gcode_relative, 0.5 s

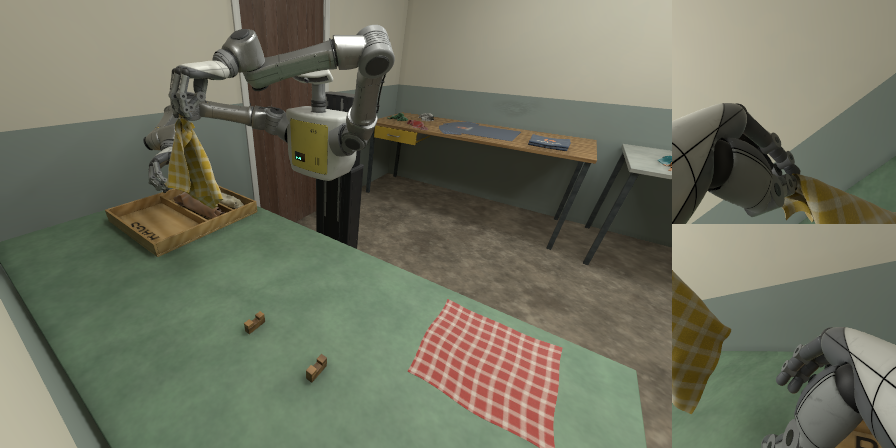R 692 -67 1023, 2 77 -64, 99 9 14, 53, tips 13 16 134, 25 86 135, 7 86 135, -12 86 131. L 729 141 1270, 42 -3 -91, -90 5 -42, 0, tips 19 -50 131, 26 -62 137, 6 -50 132, -12 -51 132. Base. Camera 1119 897 1410, -70 -51 -50, -61 80 3

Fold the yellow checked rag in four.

T1 G91 G1 X0.3 Y1.5 Z-0.1 A0.0 B0.0 C0.0 S53.7
T2 G91 G1 X0.4 Y1.8 Z-0.4
M100 (base) -53.5 116.1 0.0
